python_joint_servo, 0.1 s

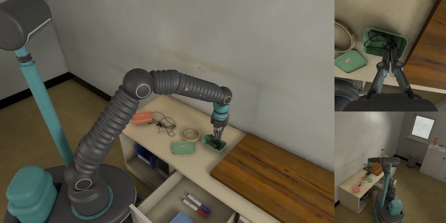R joints -22 35 85 0 60 139, 637 230 478, 0 0 -100, 89 -46 0, 2. Torso joints 89. Camera 399 -596 1282, 0 79 -61, 100 -4 -4
arm.servo_j([-0.379, 0.605, 1.488, 0.000, 1.052, 2.433])
arm.gripper.move(0.002)
torso.move(0.089)

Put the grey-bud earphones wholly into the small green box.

arm.servo_j([-0.376, 0.612, 1.508, 0.001, 1.026, 2.583])
arm.gripper.move(0.000)
